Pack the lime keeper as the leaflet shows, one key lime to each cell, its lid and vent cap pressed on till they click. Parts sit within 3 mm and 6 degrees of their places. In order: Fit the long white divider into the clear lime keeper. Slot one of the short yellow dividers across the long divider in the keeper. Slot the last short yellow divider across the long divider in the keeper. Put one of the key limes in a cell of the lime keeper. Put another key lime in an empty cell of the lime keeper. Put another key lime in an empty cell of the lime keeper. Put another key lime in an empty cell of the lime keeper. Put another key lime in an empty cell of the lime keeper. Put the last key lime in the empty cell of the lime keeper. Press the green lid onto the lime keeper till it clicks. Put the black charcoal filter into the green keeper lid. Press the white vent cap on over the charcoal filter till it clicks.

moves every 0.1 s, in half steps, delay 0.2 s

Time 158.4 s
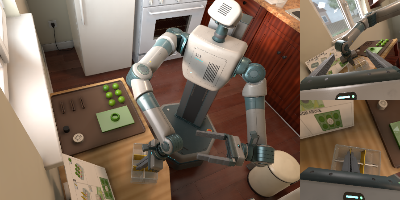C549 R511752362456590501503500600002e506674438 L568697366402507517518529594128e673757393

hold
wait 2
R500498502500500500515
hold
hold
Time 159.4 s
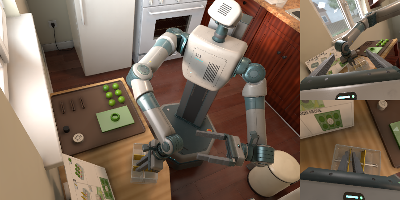C549 R511752362456590501502500600017e506674437 L568697366402507517518529594128e673757392

R503432514
R506418527
R507410537
R508412545
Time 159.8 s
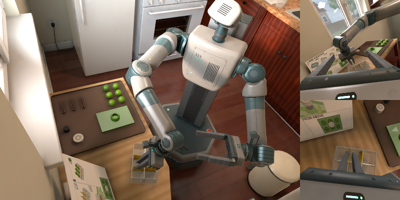C549 R511744363457590501502500600017e505671438 L568697366402507517518529594128e673757393

R508428543
R507446535
R504468522
hold
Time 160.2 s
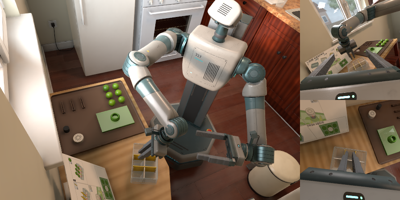C549 R513731369457590501502500600017e501662442 L568697366402507517518529594128e673757393

hold
hold
R500496504
R500490504e504494496 L500490504e498494500
R500474504e504478496 L500474504e498478500
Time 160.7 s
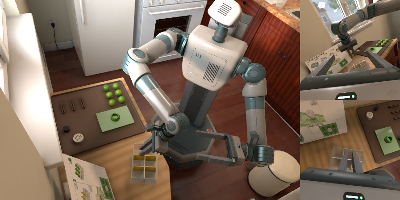C549 R513729370457590501502500600017e500659444 L568697366402507517518529594128e673757393

R500456504e504462498 L500456504e496460500
R500440504e504450498 L500440504e496446496
R500434504e504446498 L500434504e497440494
R500438502e504448496 L500436502e496442496
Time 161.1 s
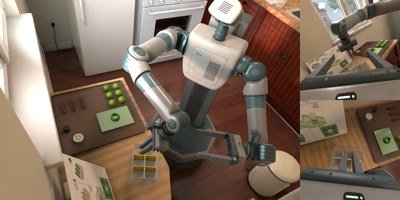C549 R513724371457590501503500600017e500656444 L568693366402507517518529594128e673754392

R498446502e502452496 L500446502e498446502
R500464502e502464496 L500464502e499460508
hold
R500492504
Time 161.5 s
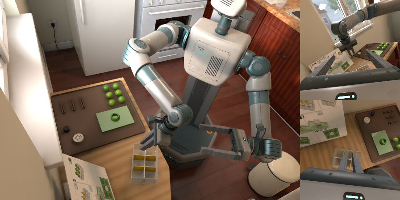C549 R513715370457590501503500600017e500647444 L568683366402507517518529594128e673744392

hold
hold
hold
hold
B500500499
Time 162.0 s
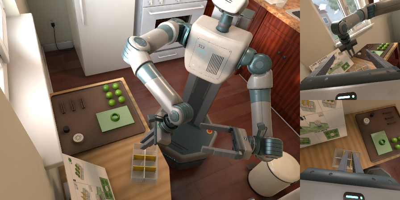C549 R513714371457590501503500600017e500644444 L568682366402507517518529594128e673742393

B500497491
B501493476
B501487460
B501483446
B501480436
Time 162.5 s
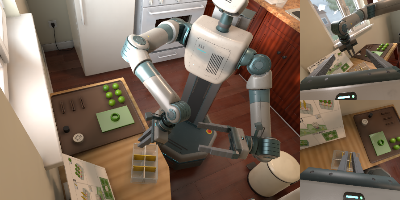C549 R509713374456590503505500600017e497644448 L564682368402507520521529593128e668742392

B501478430
B500478428
B500478429
B500480435
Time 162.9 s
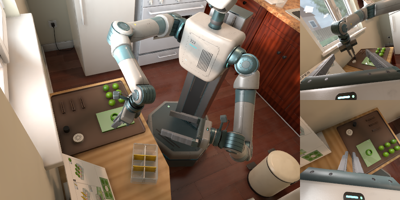C549 R477714400458590510523500597017e479644474 L530682384407507537538529588128e638742388

B501483445
B501488458
B501492473
B500497489
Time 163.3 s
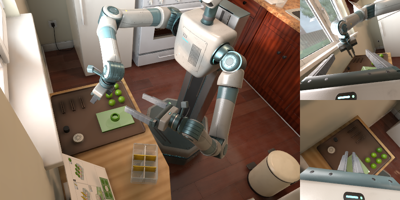C549 R451713432461590518541500591017e467644505 L499682407416508554553529579128e607742390

hold
hold
hold
hold
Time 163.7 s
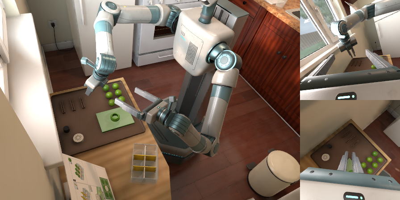C549 R445713441462590520545500589017e465644513 L493682413419507558557529577128e599742392

hold
L500496504
hold
hold
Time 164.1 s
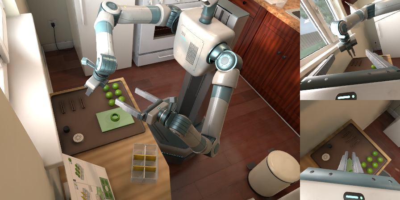C549 R445713441461590520545500589017e465644512 L493682413419507558557529577128e599742392

hold
R500496504 L500498504
R497488508 L497504512498498496500
R495474514 L494512522497496492488
R488452523500502500500 L485526539493492485500
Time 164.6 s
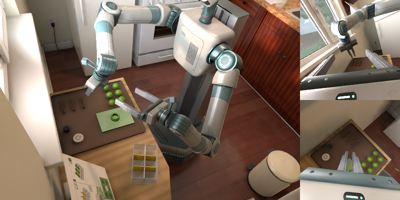C549 R445713441461590520545500589017e465644512 L493682413419507558557529577128e599742392

R481428533500504500500 L477542556492488477487
R474404542500506500500 L470556576491484469500
R472388550500506500500e507424539 L464566589489480463489e462490501
R467378553500506500500e513412541 L462572595487478459500e441490507
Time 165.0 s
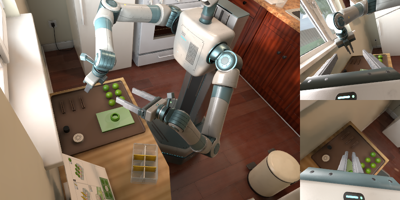C549 R444708443461590520546500589017e464641515 L491685417417514555556527578104e599741391

R467374553500506500500e523402540 L460574599487476459488
R470382552500506500500e521416536 L460576597490476457500
R474394546500506500500e520434530 L460576597490476457488
R481420537e516454521 L460576597492478455500
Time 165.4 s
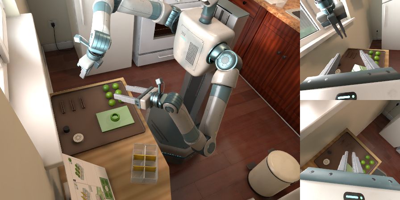C549 R439690451462590521549500587017e465628522 L485697432417535544552520583081e592740392

R486444527e513468513 L462576597492478455488
R491466517500502500500e510480505 L462574597494478455500
L462574599494476455497e383468558
L462574599496476455500e392446539
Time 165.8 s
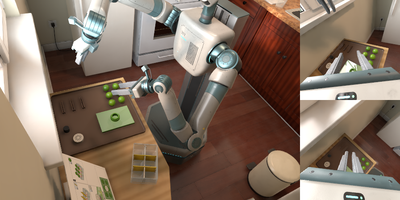C549 R435675457463590522551500586017e468618527 L478709447423556531545513588057e574737398

R502498502 L460574599496476455500e398424522
L460576597498478456500e402408514
L462576595500478456500e402406522
L462576595502478456500e404414538
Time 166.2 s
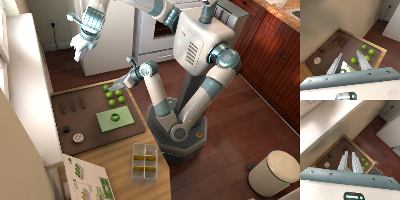C549 R434673458463590522551500586017e469616527 L472720461434572522537506593054e557730406

L462576593502478456500e409432559
L465570587503480460500e419456576
L469562580503482464500
L477546562502486472500
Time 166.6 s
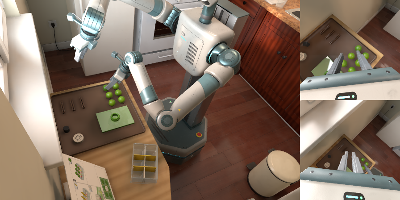C549 R434673458463590523551500586017e469616527 L465734478454588513524498597054e541716411

L486530545502490480500e466486547
L494516524e482486523
Le494490505
L500500504
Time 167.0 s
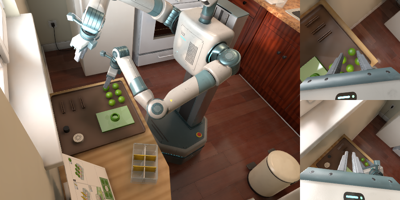C549 R434673458463590522551500586017e469616527 L460743489470595511515493599054e531713423

hold
hold
L502498500
hold
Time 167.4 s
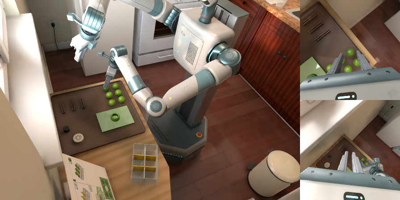C549 R434673458463590522551500586017e469616527 L460744490471595511513493599054e530712424

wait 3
R504498498
hold
R506498499
hold
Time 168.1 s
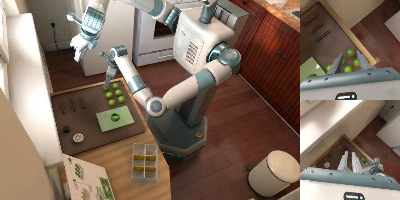C549 R434673458463590522551500586017e469616527 L459744490471595511514493599054e531712424

R504498500
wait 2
L500502502
L500508504
L498518506
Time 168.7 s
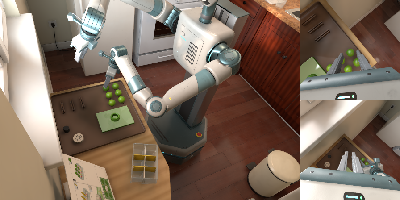C549 R434673458463590522551500586017e469616527 L459744490471595511513493599054e531712424

L496528506
L494534505502498500500
L492538505
L492538505
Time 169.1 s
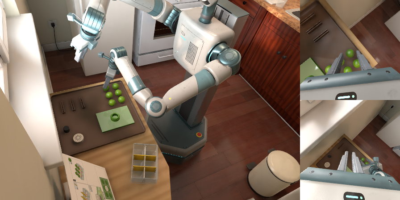C549 R434673458463590522551500586017e469616527 L459747491471595511513493599054e531713424

L492534505
L494526503
L496516504
hold
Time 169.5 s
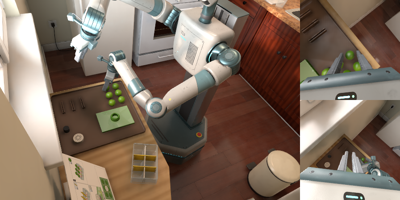C549 R434674458463590522551500586017e469616527 L457754492471595511513492599054e532716425

hold
L502500500
L502498500500500502481
hold
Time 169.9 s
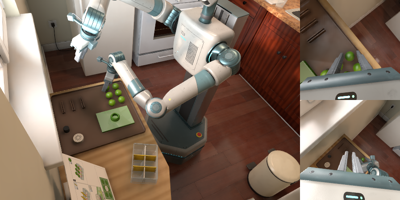C549 R434673458463590522551500586017e469616527 L456755492471595511513492599054e532717426

hold
L502498500
hold
hold
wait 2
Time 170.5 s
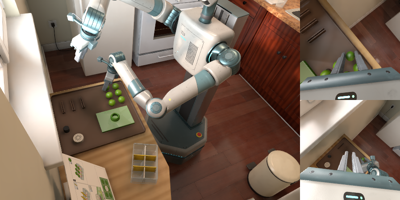C549 R434673458463590522551500586017e469616527 L456755492470595511513492599038e532717426

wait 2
L502486500
L502474498
L507458489500498500500
L514446473498496500500
L525440446498492502500
L537440421498488504500
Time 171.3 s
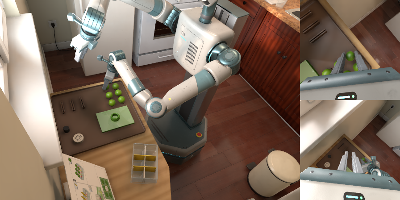C549 R434674458463590522551500586017e469616527 L457751491470595511512492599038e532716425

L547448396499486506500e546478408
L554458380499484508500e562472389
L559466368497482508500e574476386
L562472365497480508500e583484391
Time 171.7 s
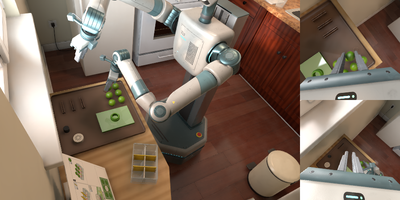C549 R434674458463590522551500586017e469616527 L462743479468594509506493600038e535712417

L564476363497480508500
L562478363497480508500
L562482363498480506500
L562482363496478506500
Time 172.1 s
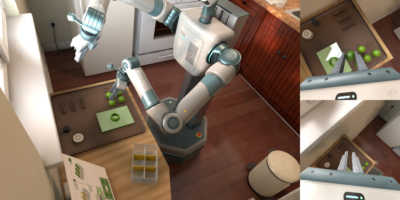C549 R434674457463590522551500586017e469616527 L471738457462592504496494600038e547709399

L564486363496478506500
L564486363495478508500
L564490361495480508500
L562490361495480508500
